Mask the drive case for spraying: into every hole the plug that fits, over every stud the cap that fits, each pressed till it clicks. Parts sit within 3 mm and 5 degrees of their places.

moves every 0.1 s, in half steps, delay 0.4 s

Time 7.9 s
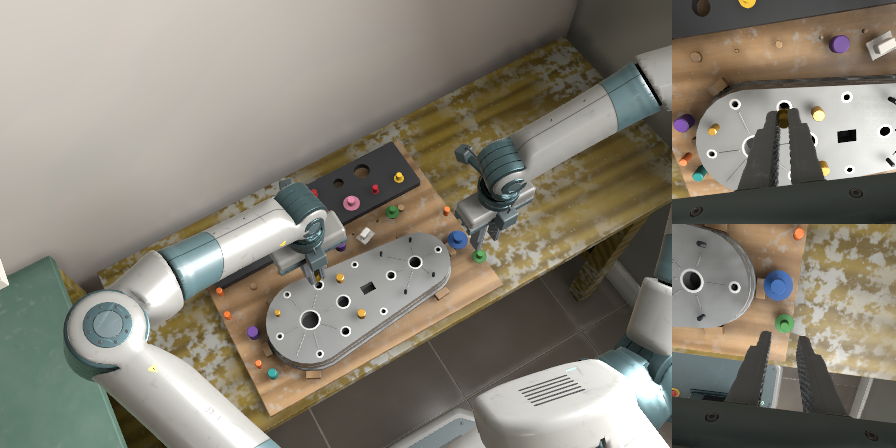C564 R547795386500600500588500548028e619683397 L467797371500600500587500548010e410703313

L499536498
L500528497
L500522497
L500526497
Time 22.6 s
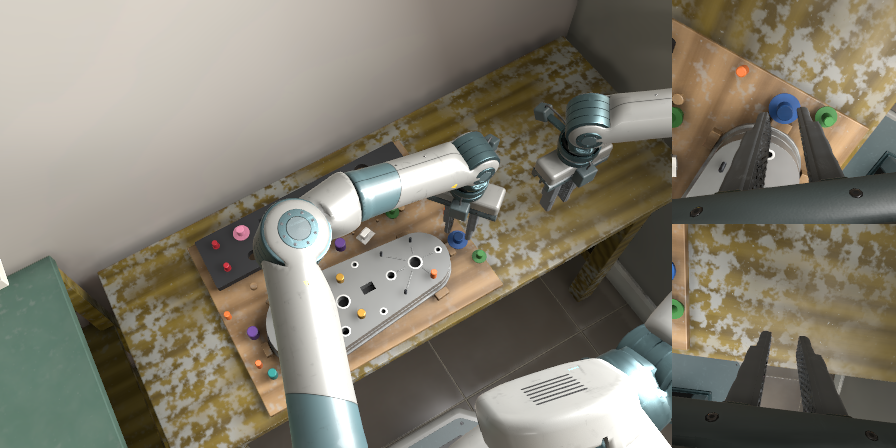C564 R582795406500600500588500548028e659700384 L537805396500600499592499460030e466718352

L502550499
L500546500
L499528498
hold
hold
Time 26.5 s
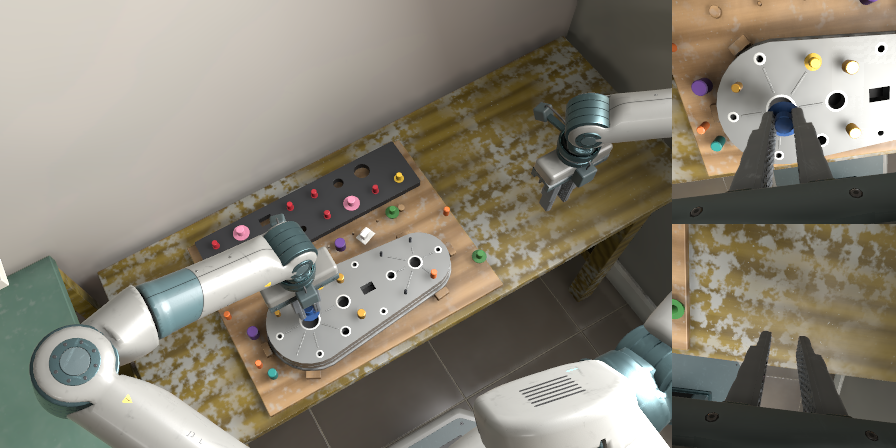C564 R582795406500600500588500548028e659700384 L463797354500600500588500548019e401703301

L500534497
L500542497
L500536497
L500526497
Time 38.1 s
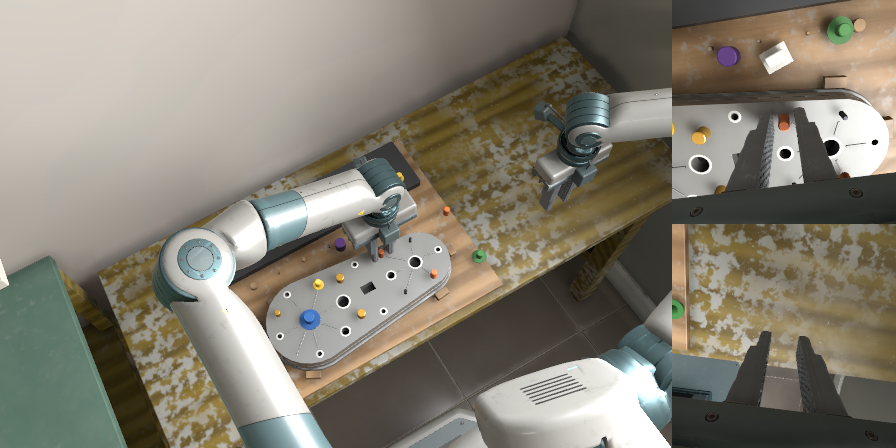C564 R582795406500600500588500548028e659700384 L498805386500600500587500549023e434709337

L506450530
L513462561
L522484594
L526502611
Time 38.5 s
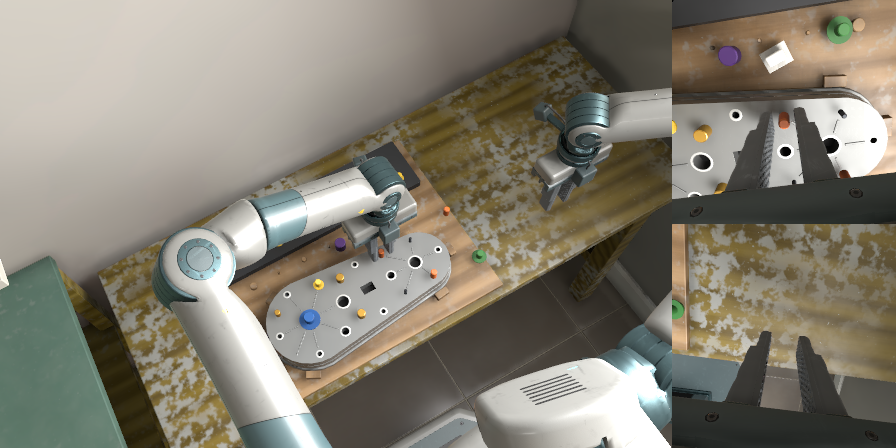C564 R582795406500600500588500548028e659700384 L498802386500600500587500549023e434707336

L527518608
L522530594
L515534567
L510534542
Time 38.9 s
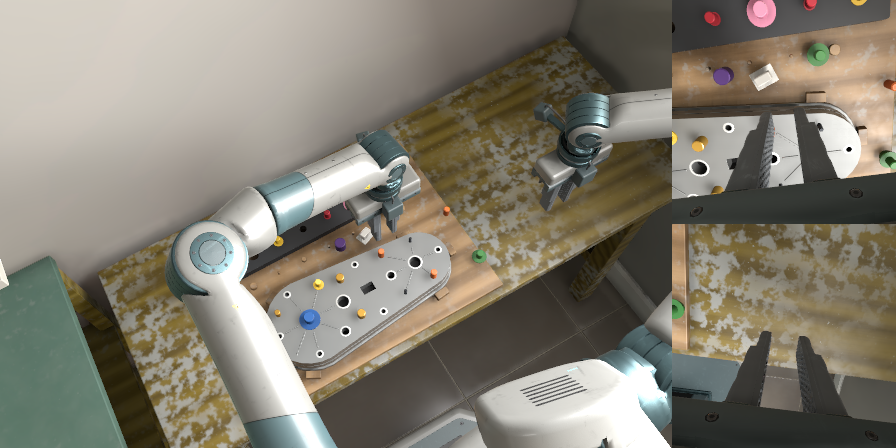C564 R582795406500600500588500548028e659700384 L501798399500600499587500549023e442709341

L504524519
hold
hold
hold
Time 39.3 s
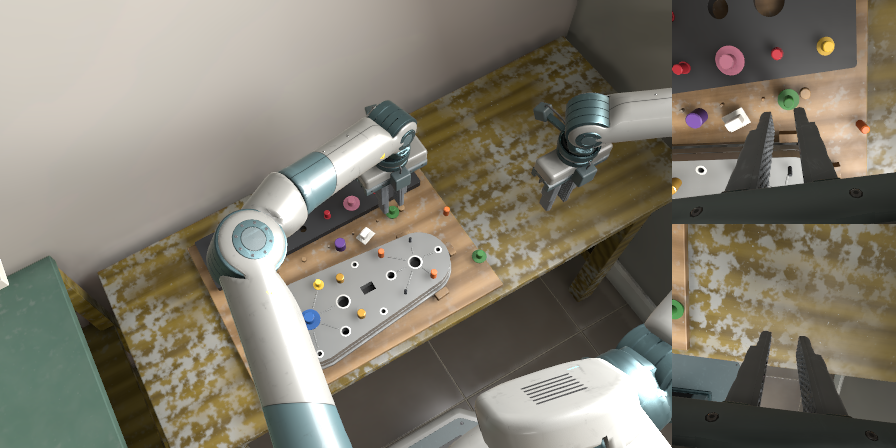C564 R582795406500600500588500548028e659700384 L504803412500600499587500549023e452717348

hold
hold
L499518498
L499538496e506520505
L499550496
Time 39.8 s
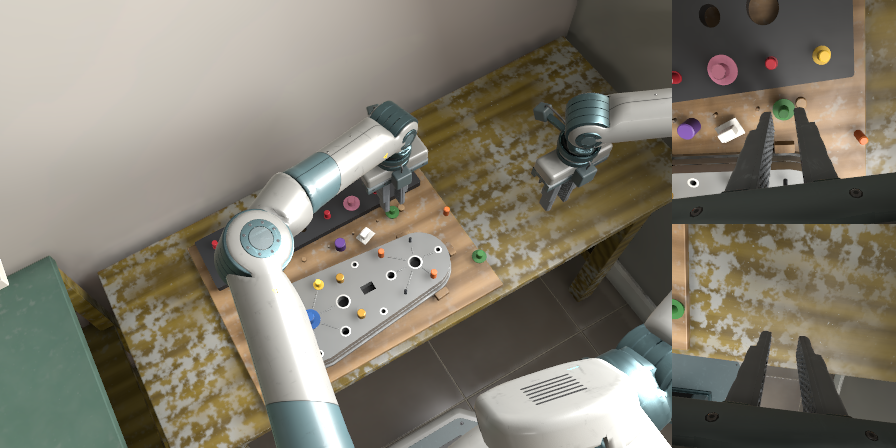C564 R582795406500600500588500548028e659700384 L504805413500600500587500549023e452718348

L500544497
L499528498
hold
L500502497
hold
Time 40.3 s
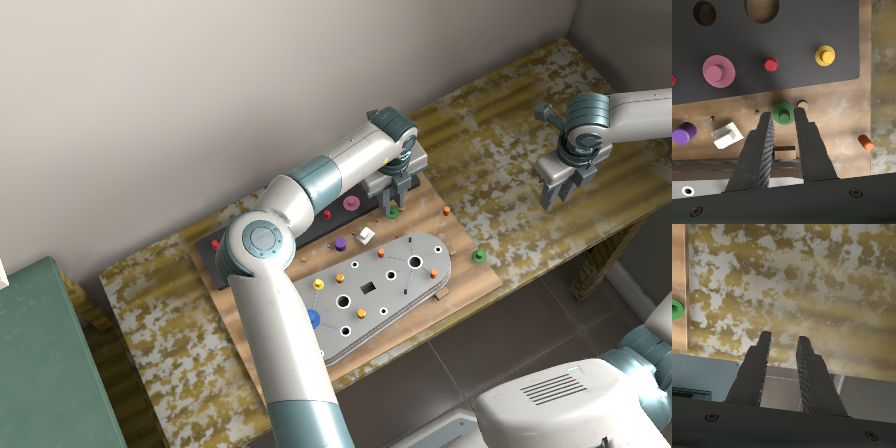C564 R582795406500600500588500548028e659700384 L504811413500600500587500549023e453721349

hold
hold
hold
hold
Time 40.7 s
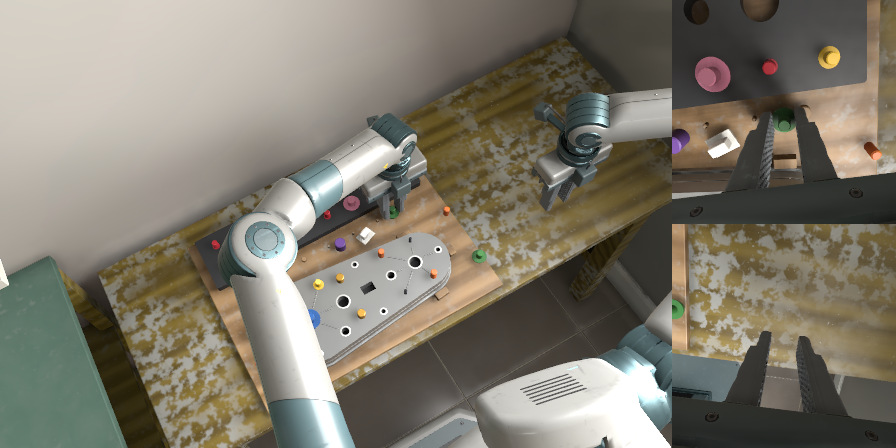C564 R582795406500600500588500548028e659700384 L504814413500600500587500549023e453722349

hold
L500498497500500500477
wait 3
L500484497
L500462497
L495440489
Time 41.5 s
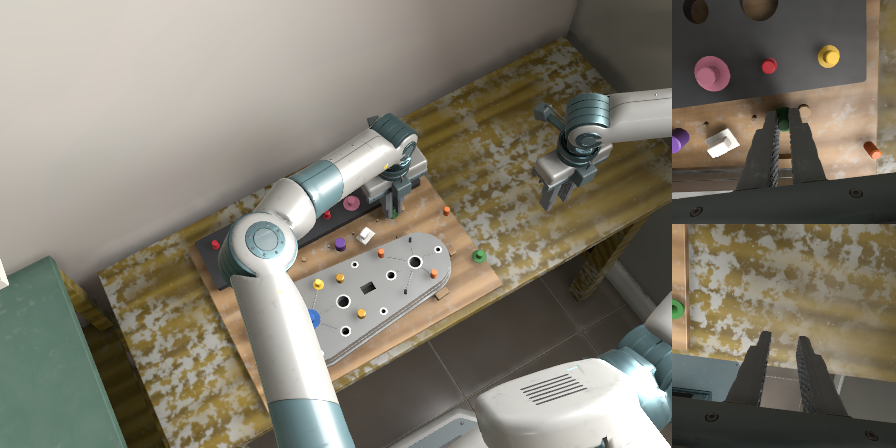C564 R582795406500600500588500548028e659700384 L504814413500600500587500549012e453722349

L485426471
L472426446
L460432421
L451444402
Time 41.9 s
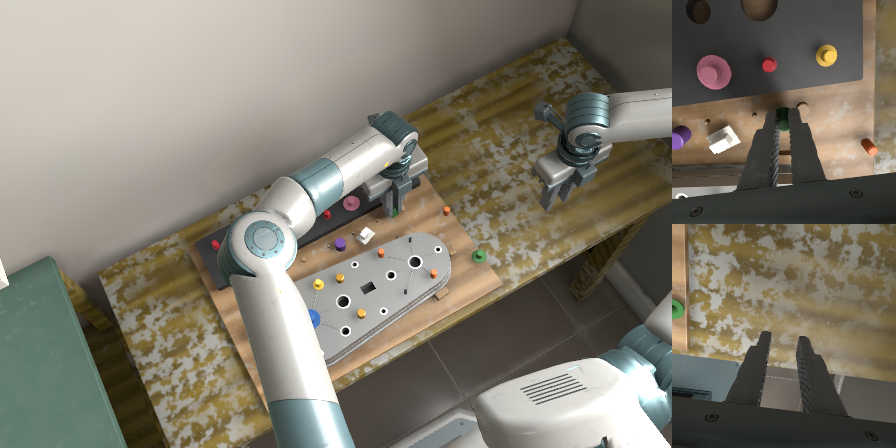C564 R582795406500600500588500548028e659700384 L504809413500600500587500549012e453720349

L446458391e413448439
L444470385e415454435
L442480382
L442486382
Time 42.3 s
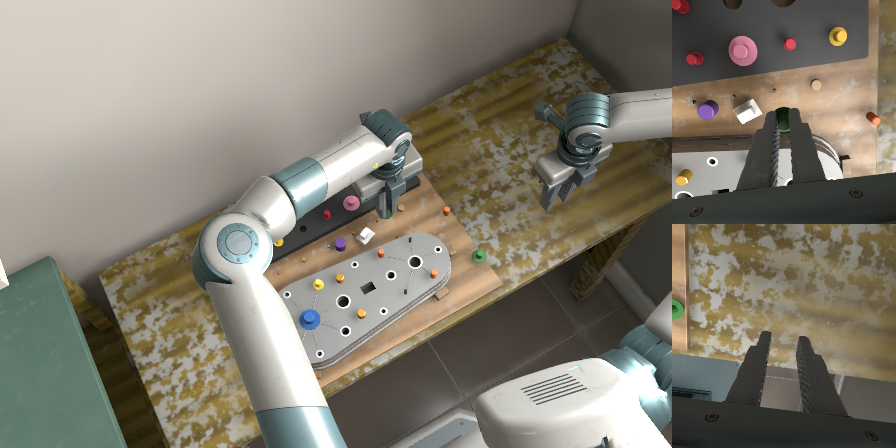C564 R582795406500600500588500548028e659700384 L499798403500600501587500549012e442710342

L441492380
L444500385
L448506395e432490433
L458512415e449494448
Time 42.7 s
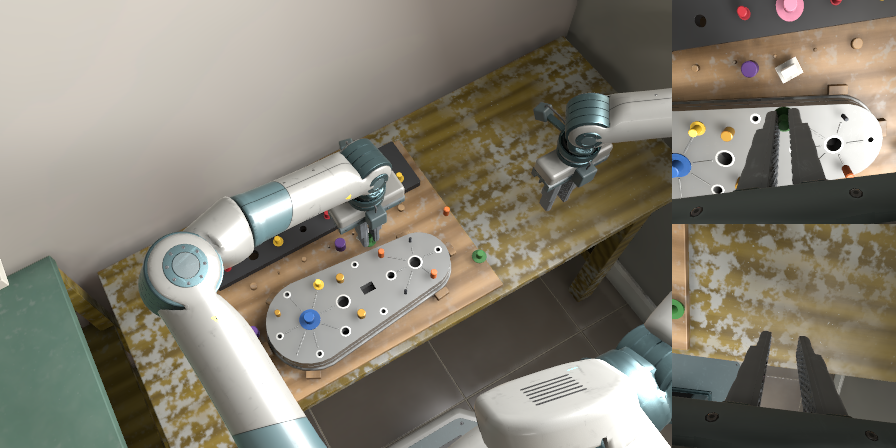C564 R582795406500600500588500548028e659700384 L490794384500600501587500549012e428703330

L470516436
L481514459
hold
L496504491500500500500
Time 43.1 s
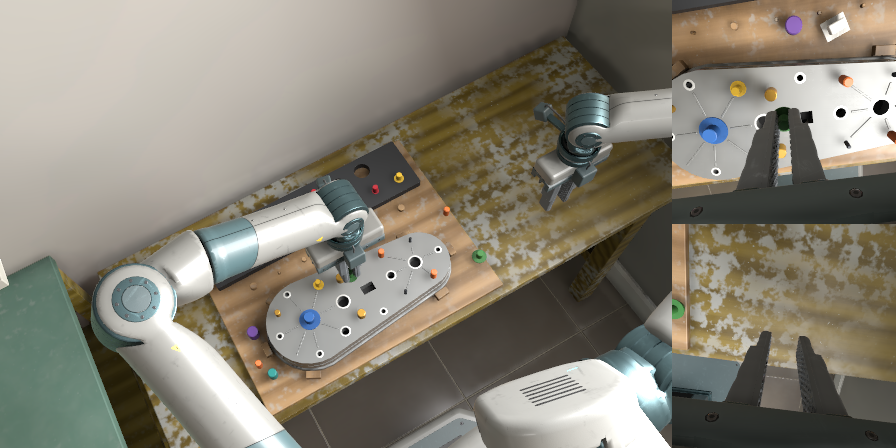C564 R582795406500600500588500548028e659700384 L481795367500600501587499549012e416700319

hold
hold
hold
hold
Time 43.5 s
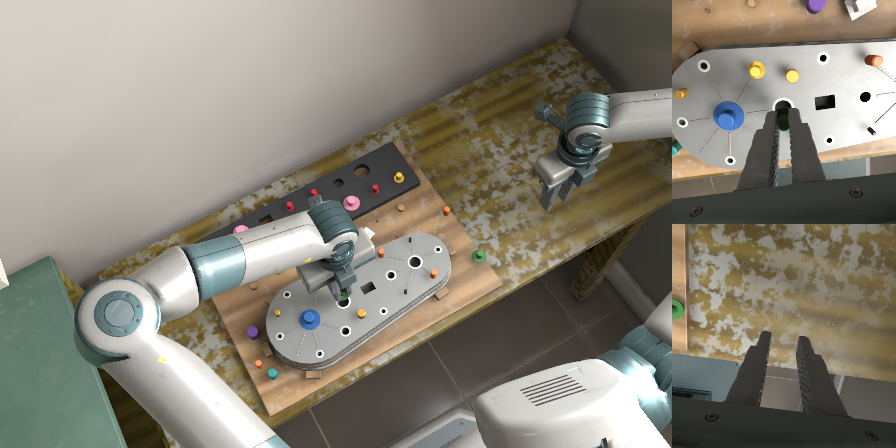C564 R582795406500600500588500548028e659700384 L479797362500600500587500549012e413701316

hold
L499516498
L499534498
L499542498
L499536498
L500526497
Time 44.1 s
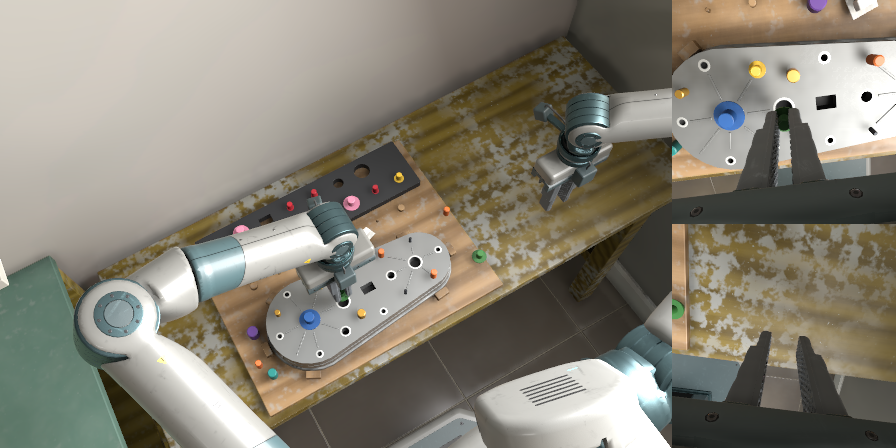C564 R582795406500600500588500548028e659700384 L479797362500600500587500549012e413701316

L500522497
L500524497
L499530498
L499534498
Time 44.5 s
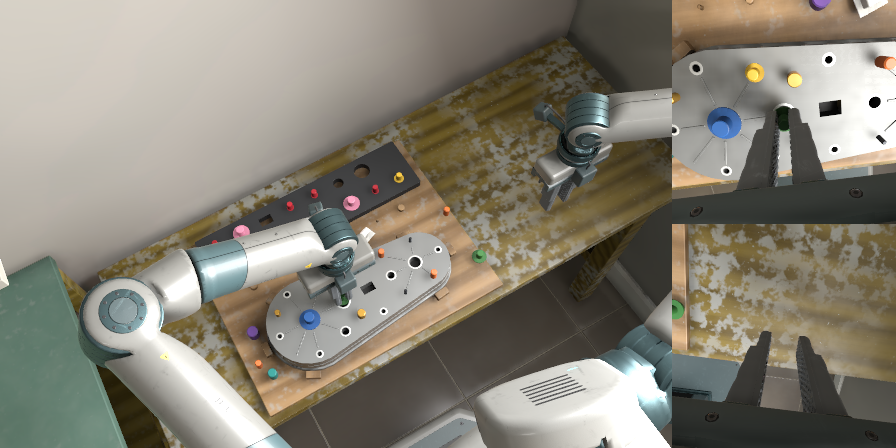C564 R582795406500600500588500548028e659700384 L479804362500600500587500549012e413705318

L500538497
L499540498e504522512
L499534498
L499522498
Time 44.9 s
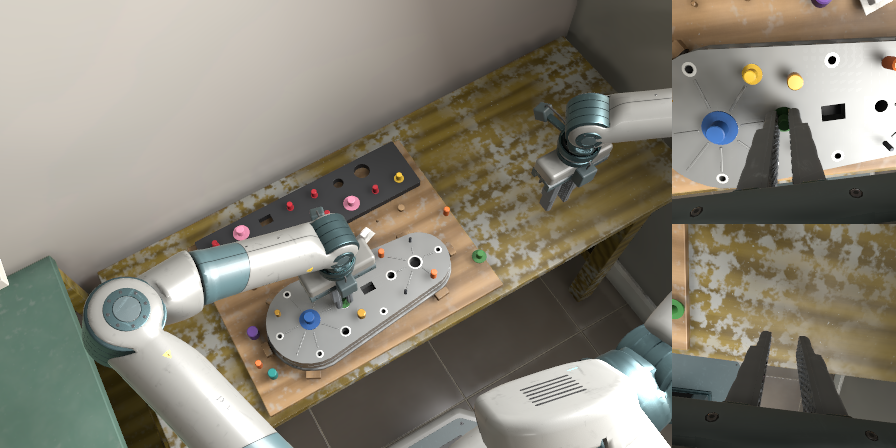C564 R582795406500600500588500548028e659700384 L479807362500600500587500549012e413708319

L499508498
L499500498
L499494498
hold
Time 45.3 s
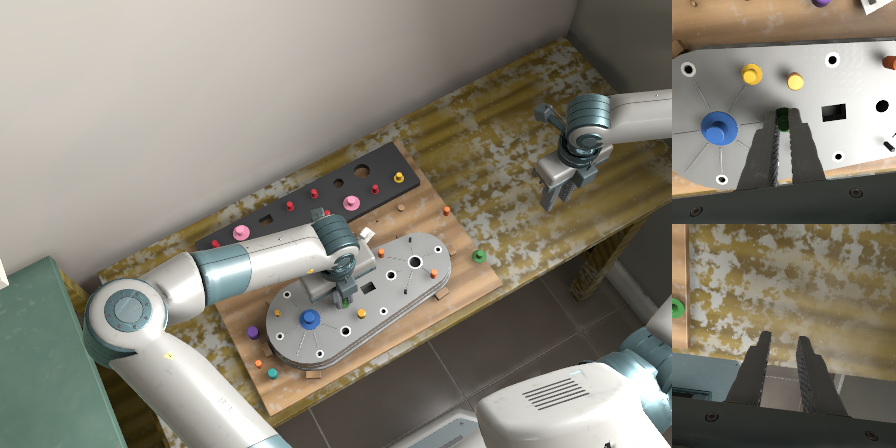C564 R582795406500600500588500548028e659700384 L479807362500600500587500549012e413707319

hold
hold
hold
R500498497500500500495 L499494498500500500510
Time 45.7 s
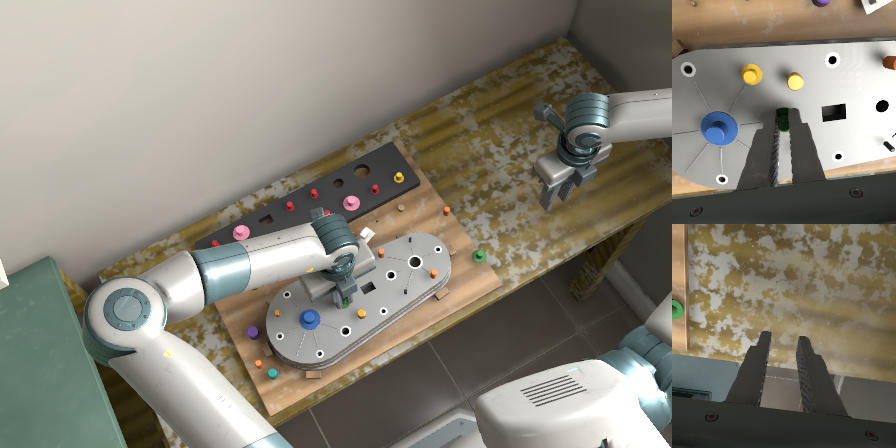C564 R582795406500600500588500548028e659700384 L479807362500600500587500548012e413707319

hold
R498498497 L500492497
R487498492 L500474497
R475498486e474490516 L498454501
R457500474e458480524 L481442518
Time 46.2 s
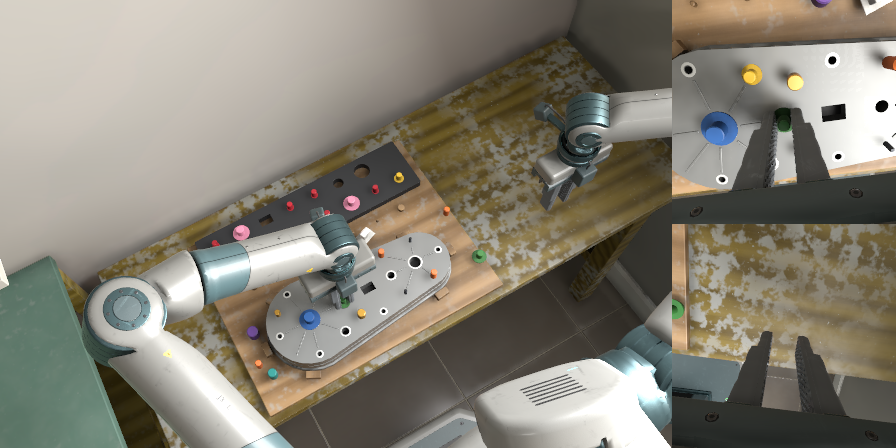C564 R582795406500600500588500548023e659700384 L479807362500600500587500548022e413707319

R442502465e441472531 L459444539
R427504458e421464538 L434458563
R419506454 L420476580
R415508452 L411492589e494520502
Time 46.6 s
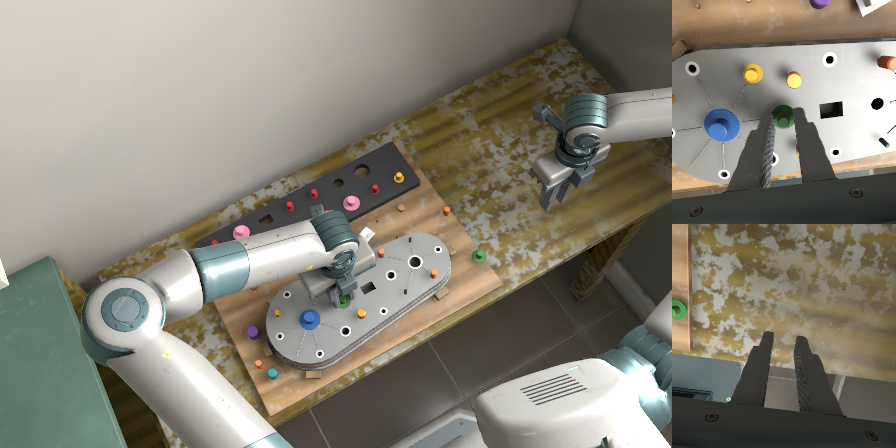C564 R580795405500600500588500548023e656698385 L479802363500600500587500548022e413704317

R416512449 L409504593e498528511
R417516451 L409512593e503534518
R420522451 L410520592e506538523
R425528455 L416528583
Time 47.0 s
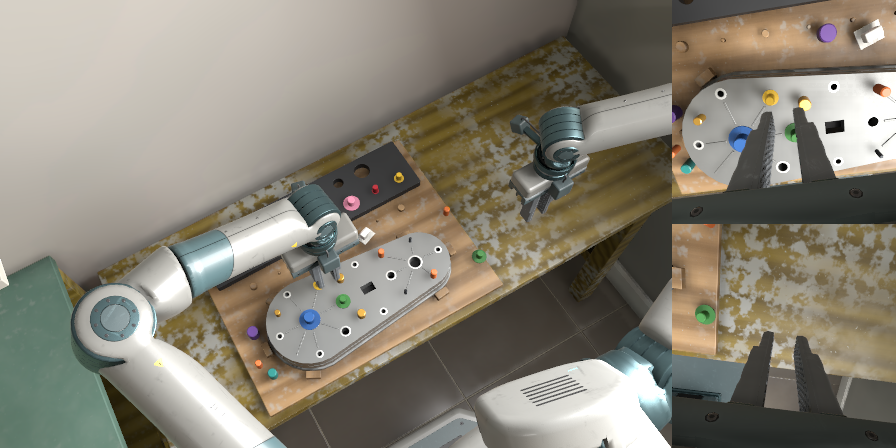C564 R568796399501600500588499548023e642692392 L469796373500600500587500549022e411704315

R435530462 L427536570
R455530473 L449538550
R473526482 L468534532
R489518491 L486522515
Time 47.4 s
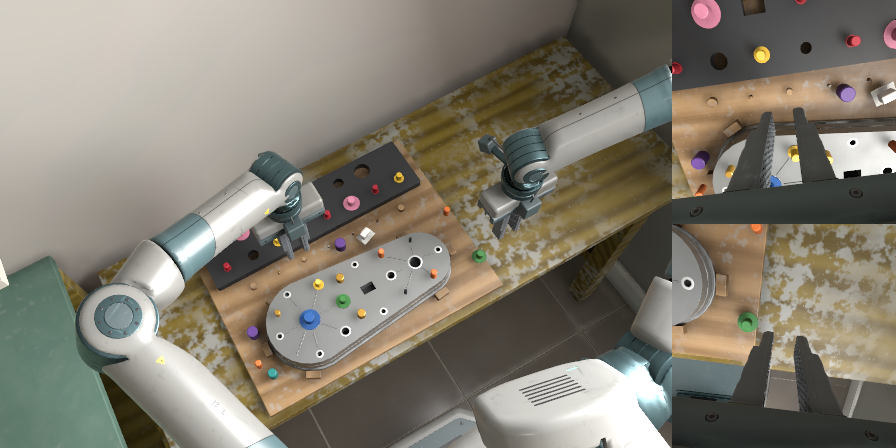C564 R555799391501600500588499548023e624688397 L454798389501600499587500548022e412710318

R497508495
L498502501
hold
hold
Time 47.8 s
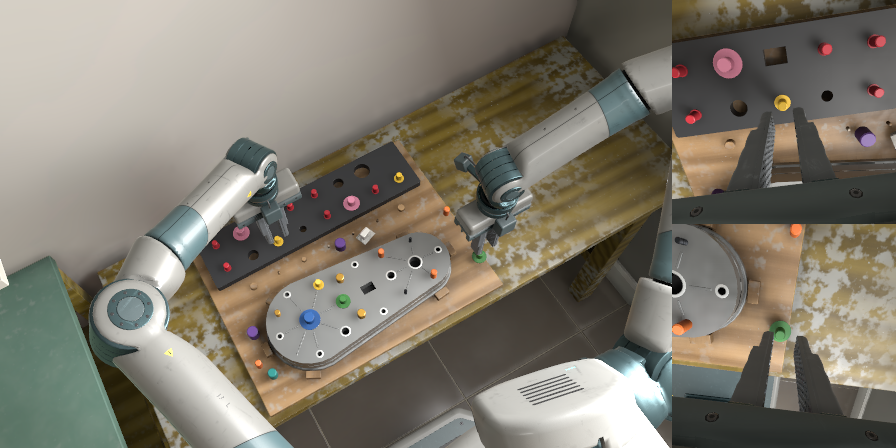C564 R547804387501600500588499548023e615688400 L445804397501600499587500549022e413715321

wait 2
R500520497 L500516497
R500538497 L502534496
R500550497e479536522 L502546496
R499544498e482534520 L500542497
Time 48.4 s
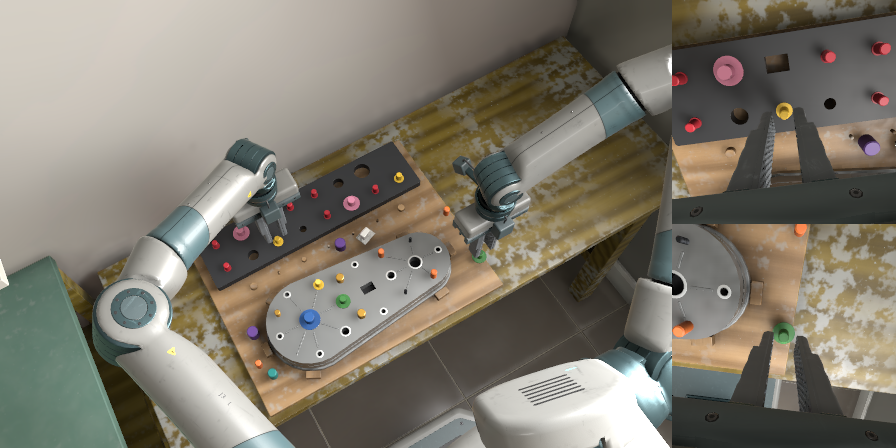C564 R547805387500600500588500548023e615688400 L445805398500600500587500549022e413716322

R500530497 L499526498
hold
L500502497
hold
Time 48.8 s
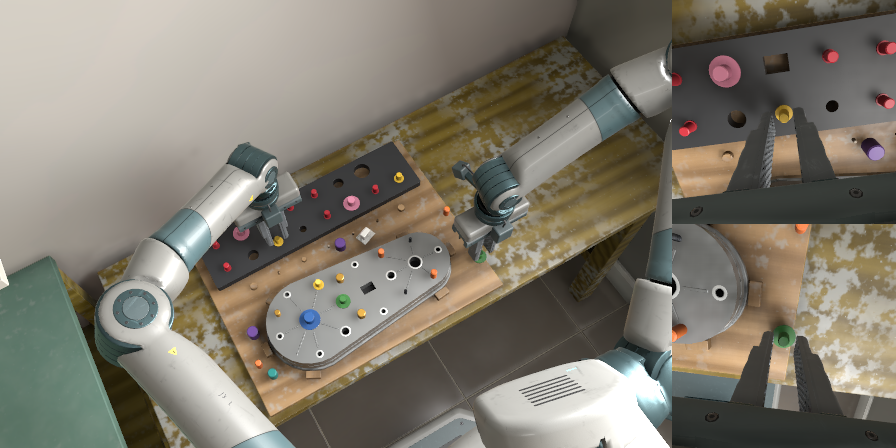C564 R547811387500600500588500548023e612693403 L445810397500600500587500549022e413719322

R499498498
hold
R499498498500500500477 L500498497500500500478
hold
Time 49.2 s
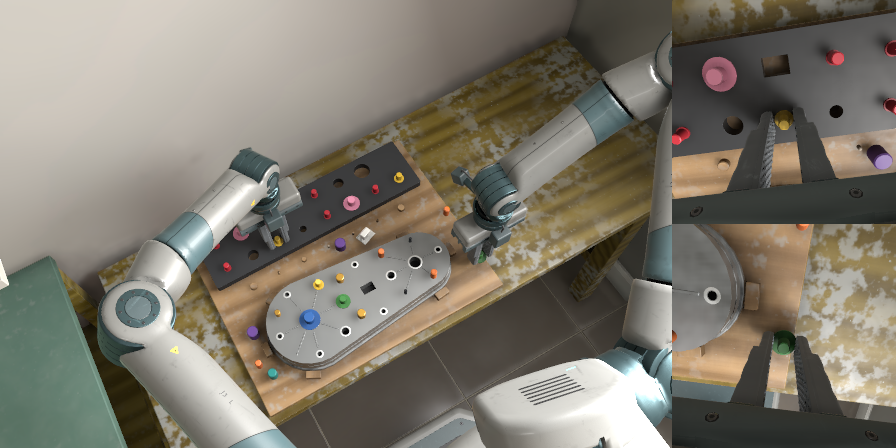C564 R547814386500600500588500548023e612694404 L445813397500600500587500549022e413720323

hold
hold
R500486497 L499486498
R500464497 L499464498
R496444498 L506440488
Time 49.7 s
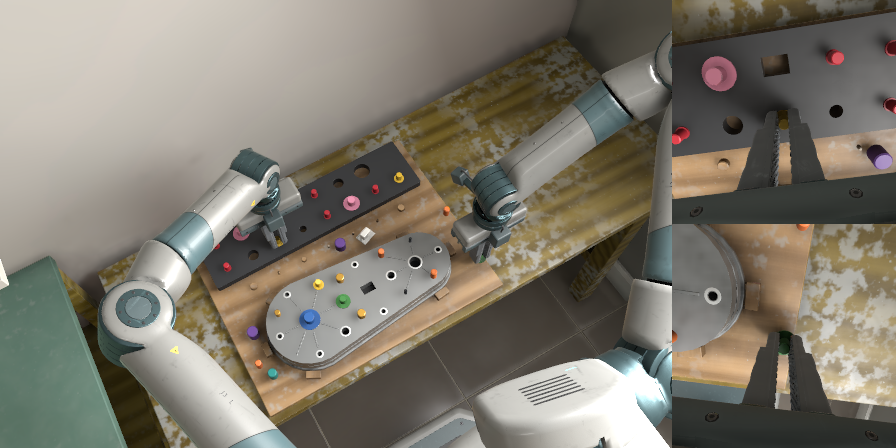C564 R547814386500600500588500548012e612694404 L445813397500600500587500548010e413720323

R488438496 L519426472
R474442494 L537426448e489446471
R457450491 L554438423e485446464
R443458488e455488502 L565452404e483448461
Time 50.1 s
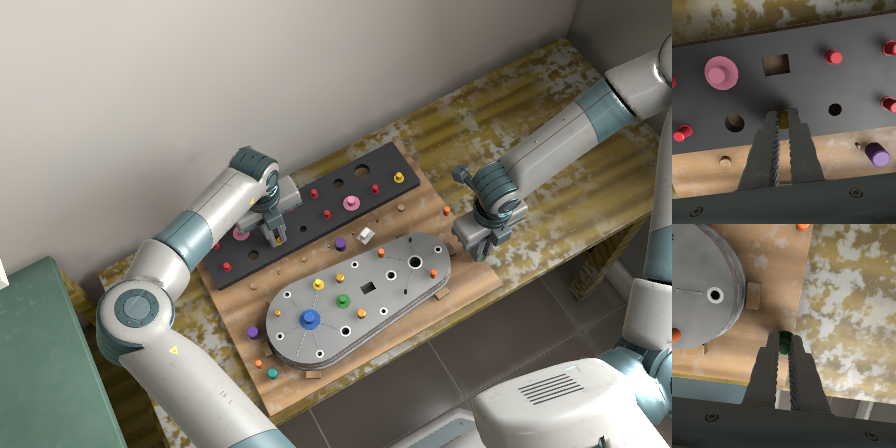C564 R547810387500600500588500548012e613691402 L445809397500600500587500549010e412718322

R435466487e452508512 L571466392e484458463
R429474486e448518517 L576478389e487466468
R428480487e449538525 L579490386e491472472
R425486487e452566536 L581496385e493476480
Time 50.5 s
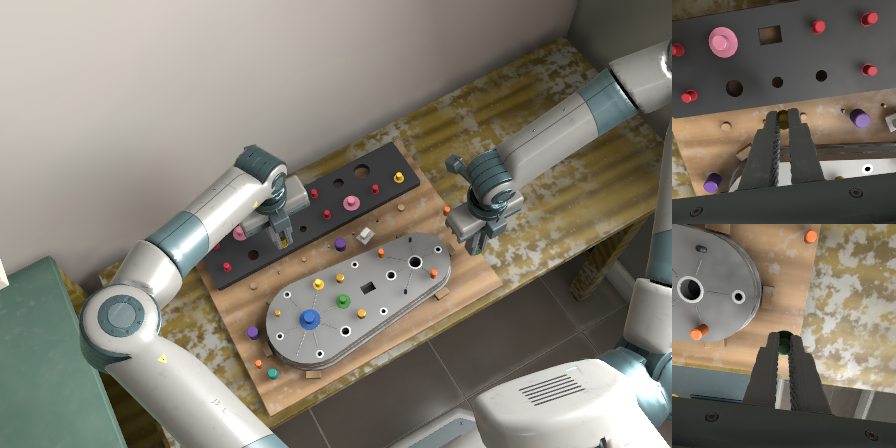C564 R541801386500600500588500548012e610686400 L452798387500600501587500549010e410709316

R426492488501500502500e459596546 L578500385e498478487
R440496491e470594541 L575502391e503482493
Re484564526 L570504400e506484498
R485498496 L554504421
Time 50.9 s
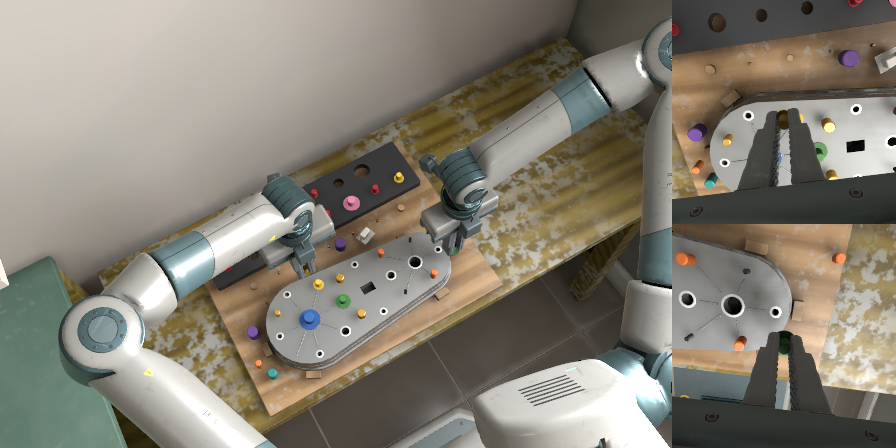C564 R529797384501600500588500548012e601690404 L465795369499600501587500549010e408702311

L533502450
R499498498 L516500477
hold
hold
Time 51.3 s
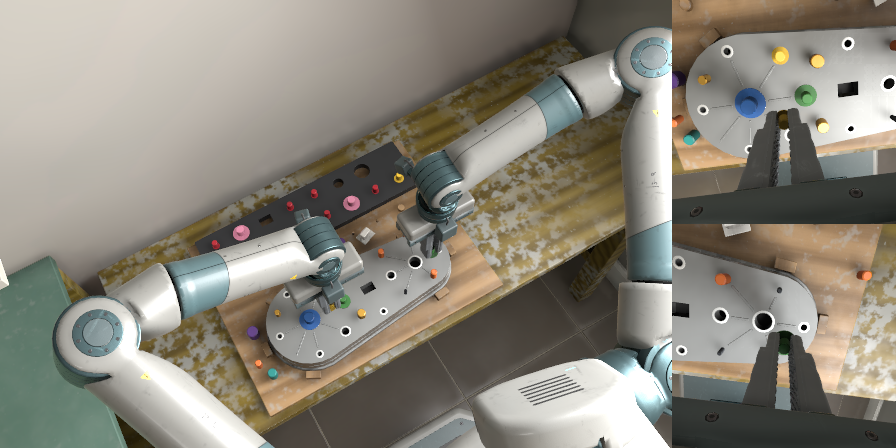C564 R521797383500600500588500548012e597702408 L476796352500600500587500548010e409699310

hold
hold
hold
hold
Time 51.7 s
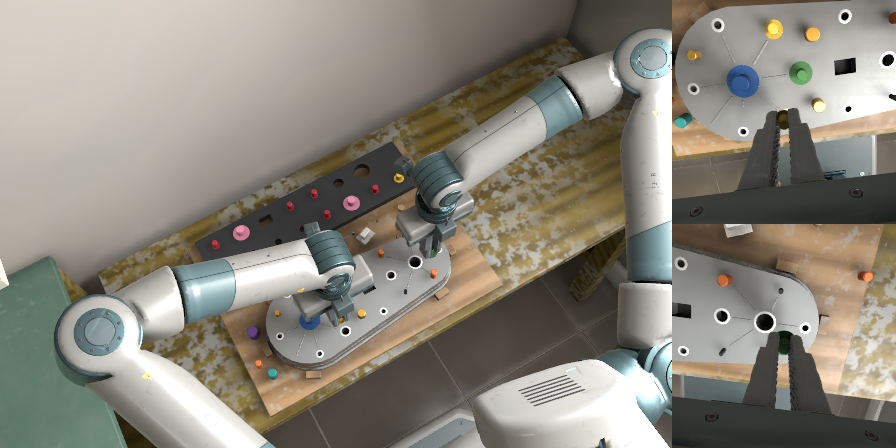C564 R521797383500600500588500548012e597702409 L478796350500600500587500549010e409699310

L502500499
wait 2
R500496497 L502498499
hold
Re504508499 Le499506496
hold
Re508516497 Le499514491
R500496500e508516494 L500494500e499516488
Re509520492 Le500520486
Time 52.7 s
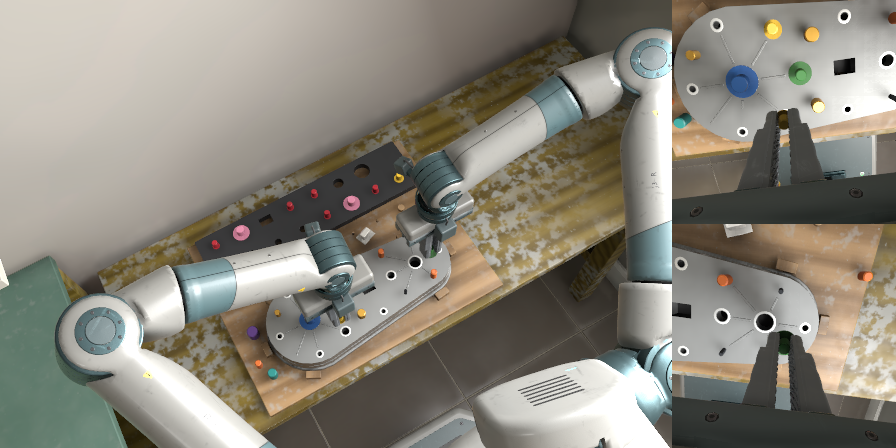C564 R521797383500600500588500548012e597702408 L478796350500600500587500549010e410699310

Re510522490 Le500522483
Re510524490 Le500522483
Re510526490 Le500526483
Re510528490 L500498497e500528483
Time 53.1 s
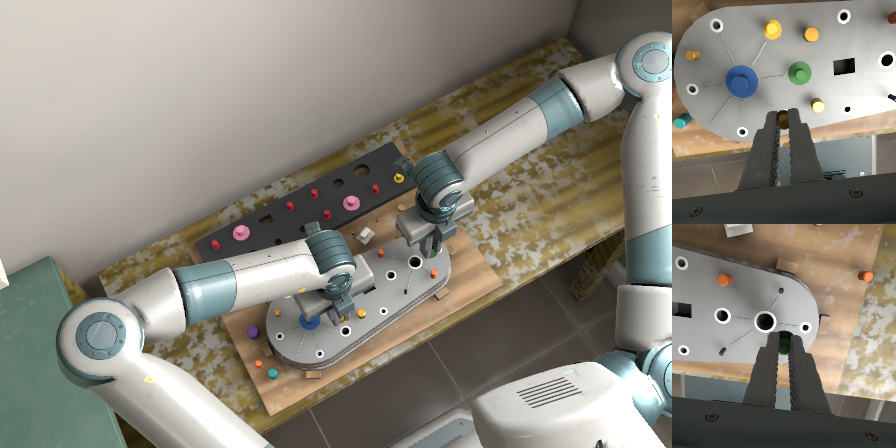C564 R521797383500600500587500548012e599704407 L478796350500600500587500549010e410701309

Re509530489 Le502530482
Re511532488 Le502530482
Re511532488 Le505532482
Re509532489 Le505532482
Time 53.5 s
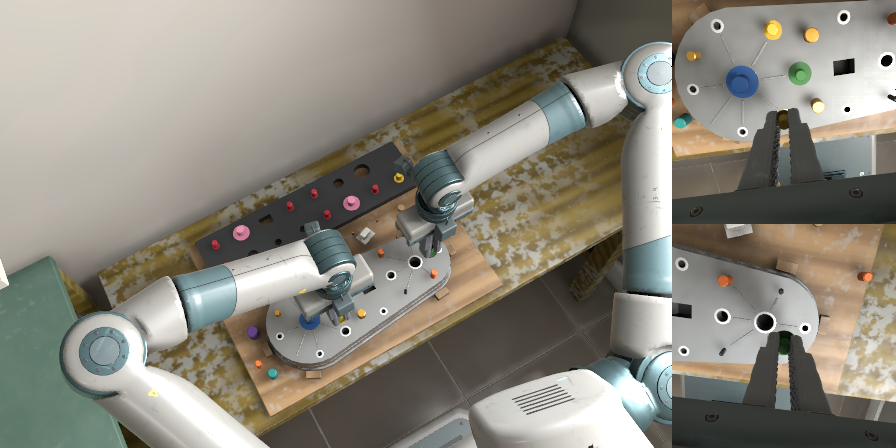C564 R521797383500600500587500548012e600708406 L478796350500600500587500549010e410705306

Re509532489 Le503534483
Re508532490 Le504532485
Re506530491 L500500497e504530488
Re506528491 Le504528488
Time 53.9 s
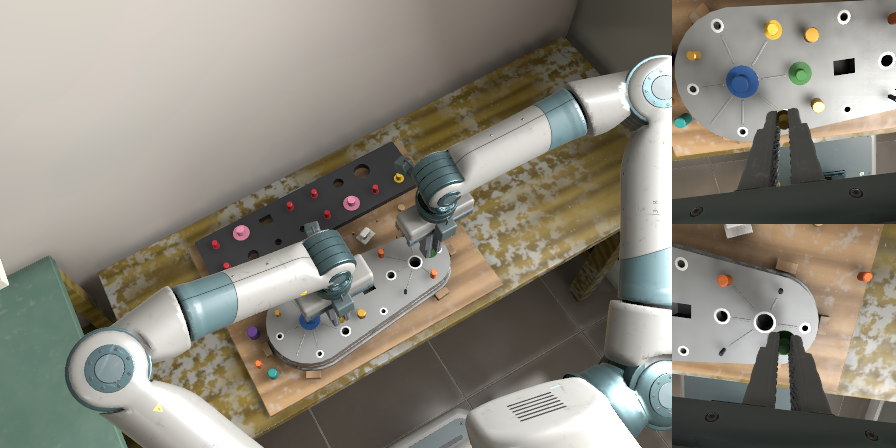C564 R521797383500600500588500548012e602713403 L478796350500600500587500549010e411709302

R500500497e504524492 Le503524491
Re503522493 Le503522491
Re501518494 L500500500e503520493
Le502516496
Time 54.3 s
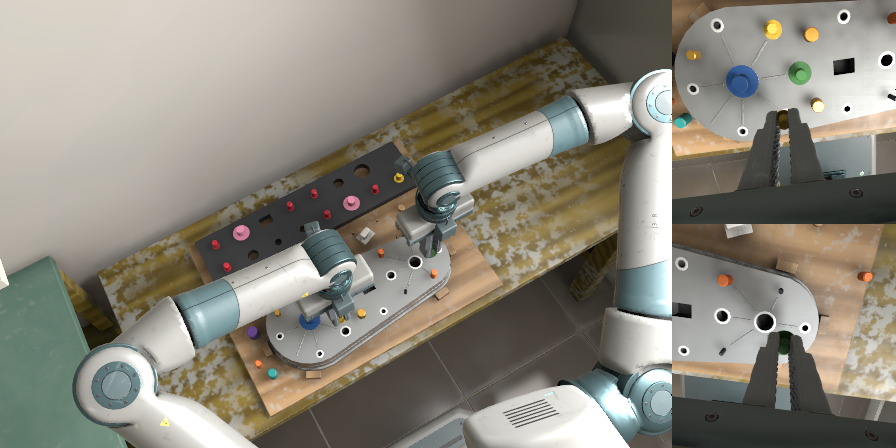C564 R521797383500600500588500548012e603718401 L478796350500600500587500548010e411714300

hold
hold
hold
hold
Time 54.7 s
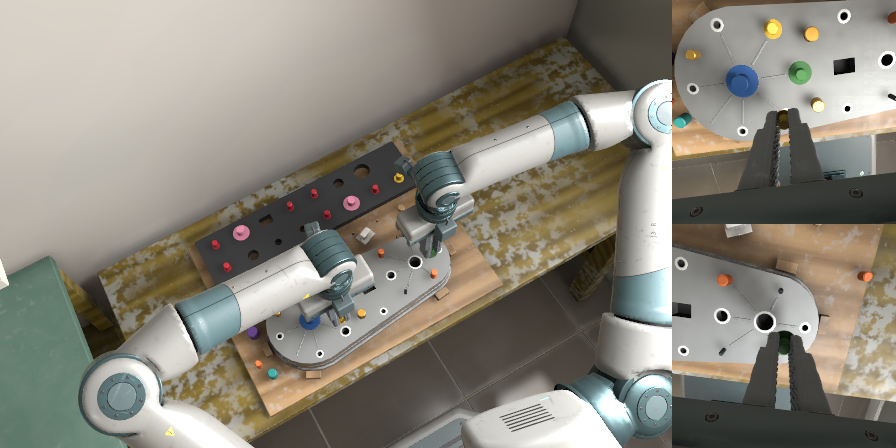C564 R521797383500600500588500548012e604721400 L478796350500600500587500549010e412717298

R504500499 L504500499 B500500501
R510500498500502500500 L509500499 B501501503
R518500497 L516500501500502500500 B503502506
R527500496500504500500 L521500502502504499500 B504502509
R534500496500506500500 L528500505502506499500 B505503512
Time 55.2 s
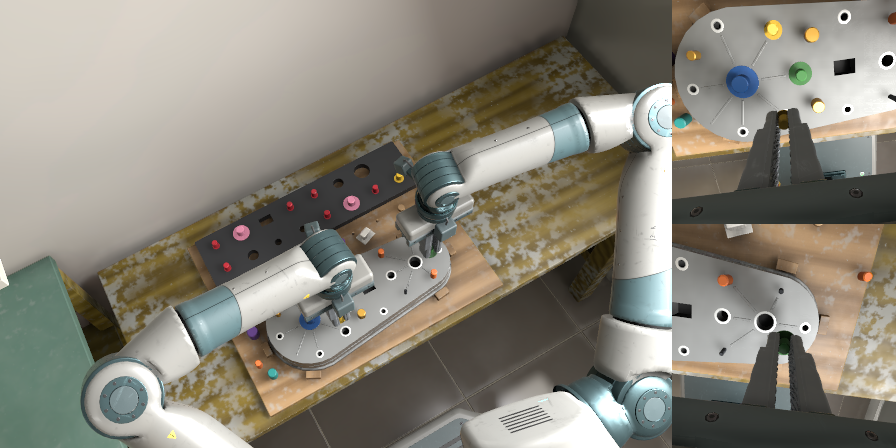C564 R521797383500600500587500548012e604721400 L478796350500600500587500549010e412717298

R544498496500508500500 L536498506500508500500 B506503515
R553496495500508500500e554510497 L545498508500508500500 B507504517
R560498495500508500500e558514496 L548498510500510500500 B508505519
R564500494499510498500e564516497 L553500509500510500500 B509506521
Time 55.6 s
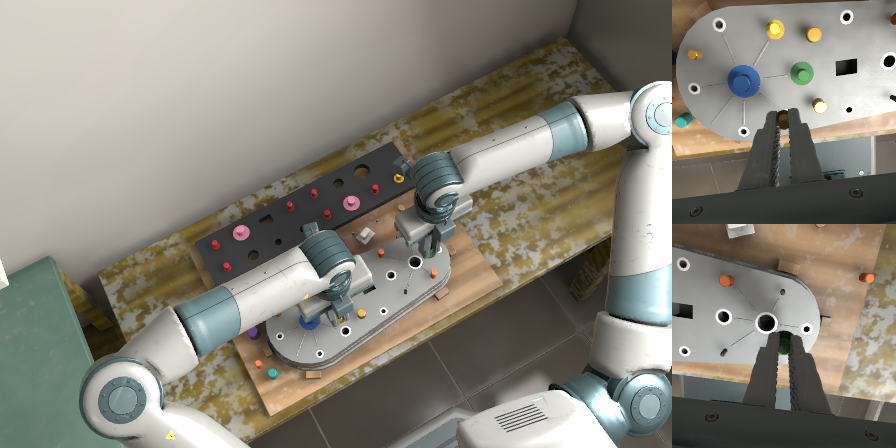C564 R521797383500600500587500549012e603721402 L478797350500600500587500549010e411717298

R569498494499510498500e566514493 L556498510502512499500 B510506523
R570498492499512498500e570514492 L558498510502512499500 B510505524
R573498493500512500500e574514490 L561498511502512499500 B510505524
R574500495500512500500e574516490 L561498511500512500500 B509506523
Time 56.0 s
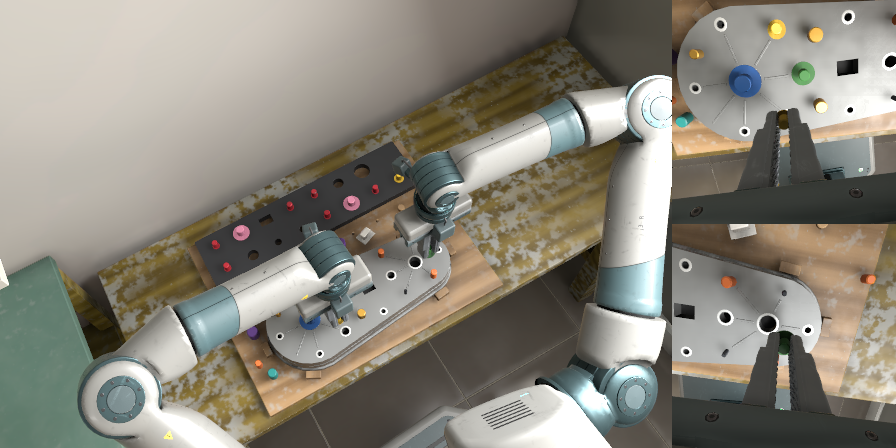C564 R520797383499600500587501549012e602723406 L477796350500600500587500549010e411716298

R574498495500512500500e574520490 L560500512500512500500 B509506523
R570498492500512497500 L558500510500510500500 B509506522
R566498493500510497500 L556500510502510499500 B509505521
R561498494500510500500 L550498509500510500500 B508505519
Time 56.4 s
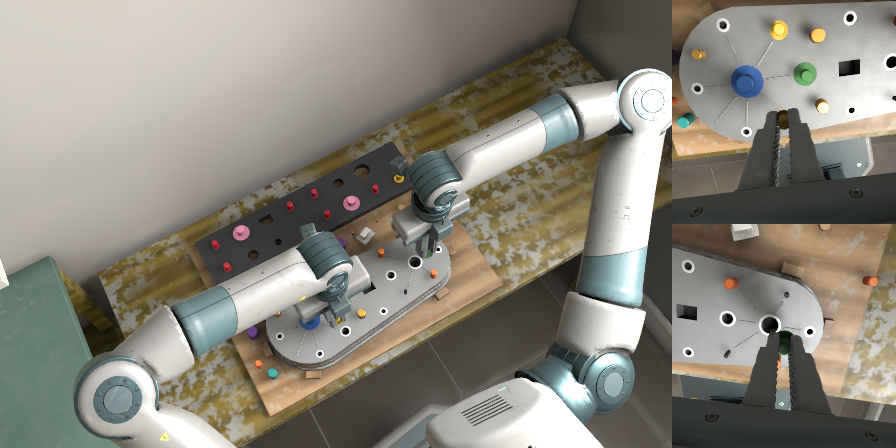C564 R519797383499600500587501549012e600725410 L477796349500600500587500550010e411714298

R557498494500508500500 L545498508500510500500e532494532 B508504518
R550498495500508500500 L541498506500508500500 B507504515
R541500496 L533498506502506499500 B505503513
R532500497499506498500 L528500505 B503502510
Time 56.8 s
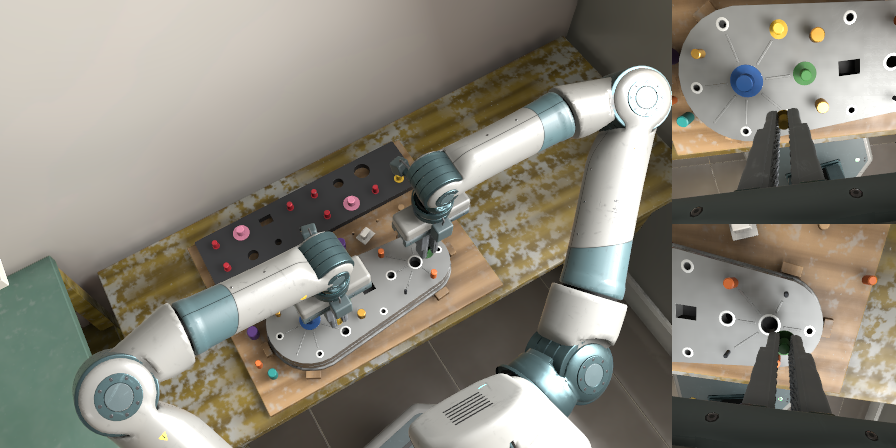C564 R520797383500600500587500549012e599727414 L477796349500600500587500550010e411713298

R524498496 L520498501502504499500 B502501507
R515498497 L513498501500502500500
hold
hold
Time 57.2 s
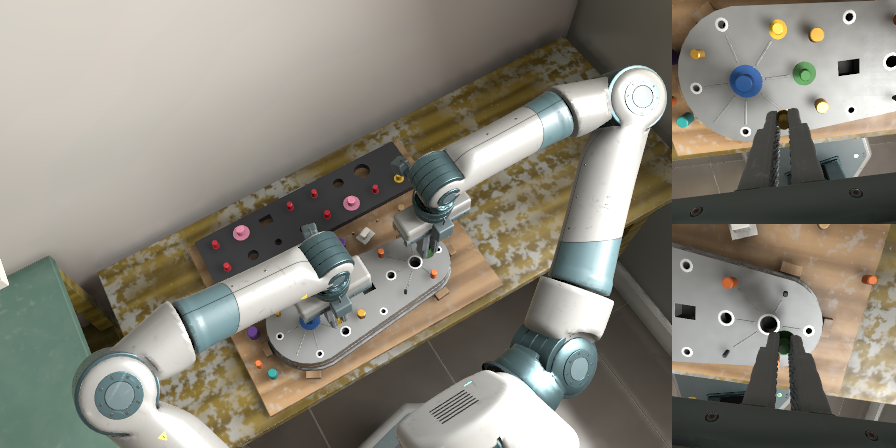C564 R520797383499600500587501550012e598730416 L477796349500600500587500550010e412712298

hold
R495498496
R474498494 L506502488
R454500490502502499500 L511504480500502500500
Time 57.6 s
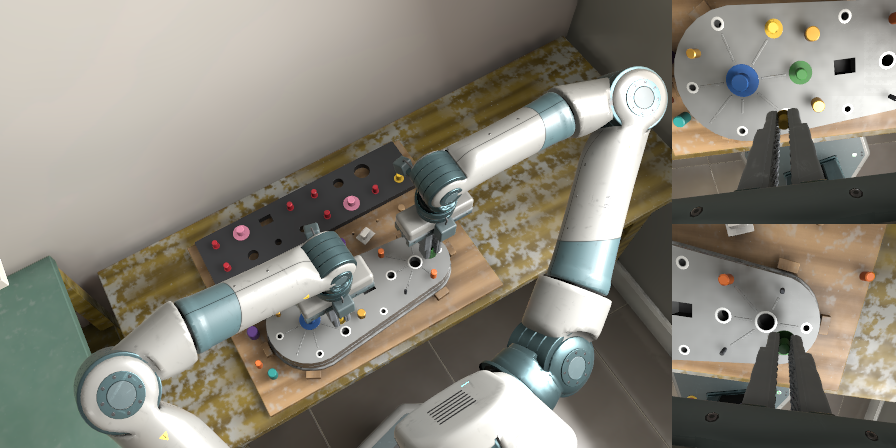C564 R521797382500600499587500549012e599731416 L478796350500600500587500549010e412712298

R454500490 L511504480
hold
R489498495501500502500
L503498498
hold
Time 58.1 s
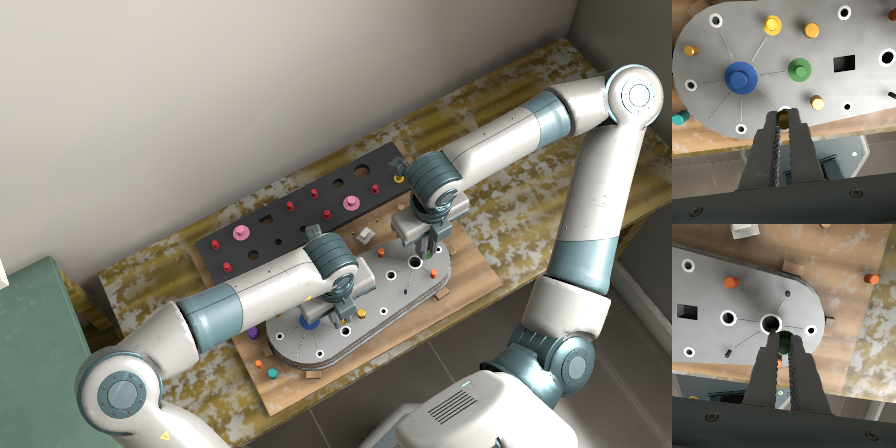C564 R517797382500600500587500548012e592727416 L479797348500600500587500549010e412712298

hold
hold
hold
hold
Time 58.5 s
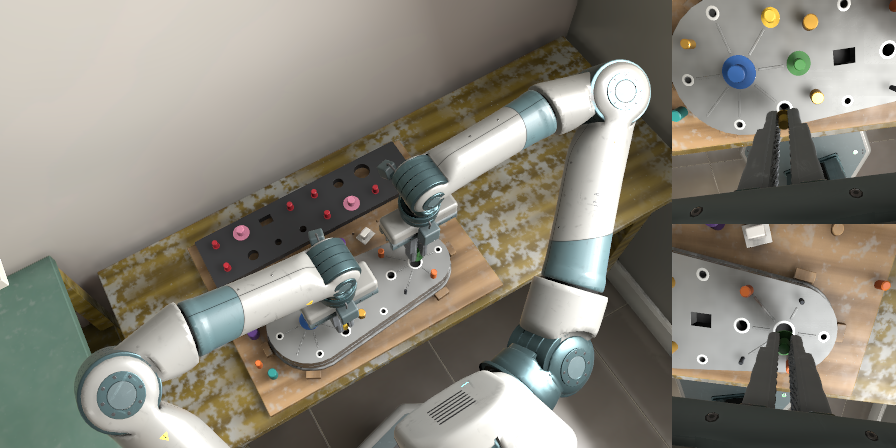C564 R515797381500600500588500548012e591726416 L480797347500600500587500548010e413712299

L498498497
hold
hold
L500498497
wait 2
R500516500 L502516499
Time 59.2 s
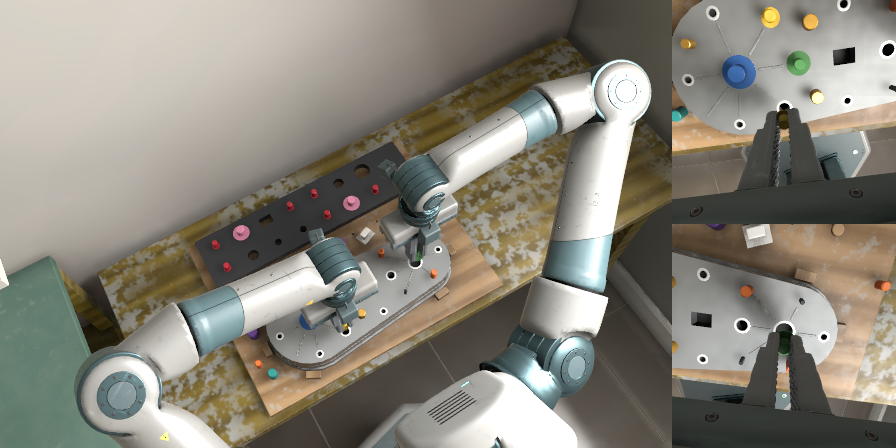C564 R514797381500600500588500548012e591726416 L480797347500600500587500548010e412712298

R500534500e494520512 L502534499
R500540500e493524515 L502542499
R502536499 L500536500
R500526497 L500526497
R500522497 L500522497
R500524497 L500526497
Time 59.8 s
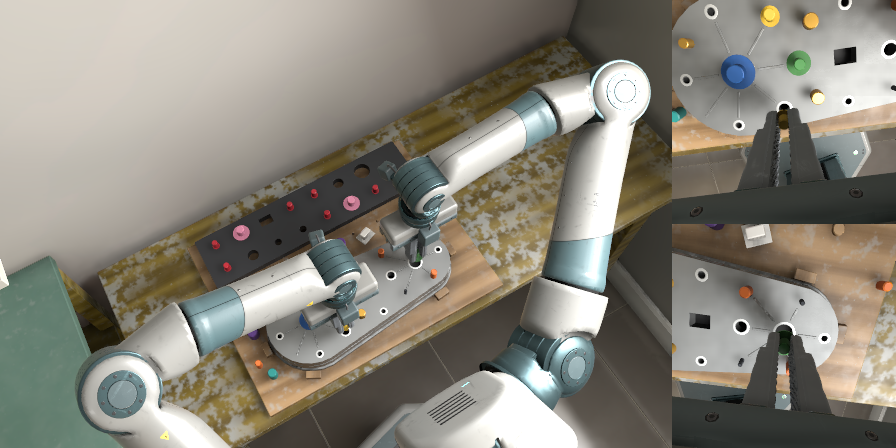C564 R514800382500600500588500548012e591728418 L480800347500600500588500548010e412714300

R500530497 L499532498
R499534498 L499536498e502514513
R499538498 L499538498
R500540497e492510506 L499540498
